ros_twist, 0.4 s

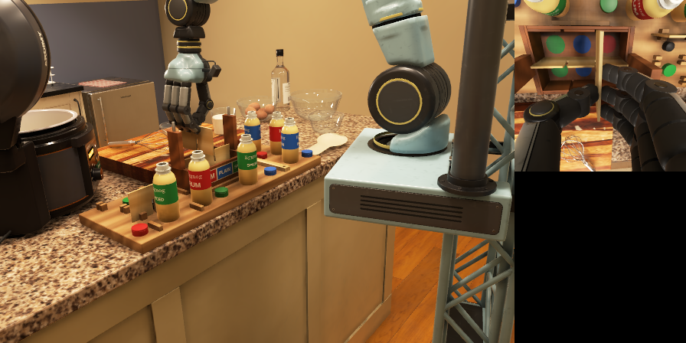R 591 3 187, 3 9 -100, 32 94 9, 0, tips 0 -12 175, 30 8 178, 0 8 178, -30 9 177. Camera -44 982 470, 40 -85 -34, -91 -41 -5

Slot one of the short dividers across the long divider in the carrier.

twist: {linear: {x: 0.004, y: 0.002, z: -0.033}, angular: {x: 0.02, y: 0.01, z: 0.04}}
gripper: {position: 0.000}
thumb: {thumb_x: 0.000, thumb_y: 0.000, thumb_z: 0.000}
index: {index_x: 0.000, index_y: 0.000, index_z: 0.000}
middle: {middle_x: 0.000, middle_y: 0.000, middle_z: 0.000}
ring: {ring_x: 0.000, ring_y: 0.000, ring_z: 0.000}
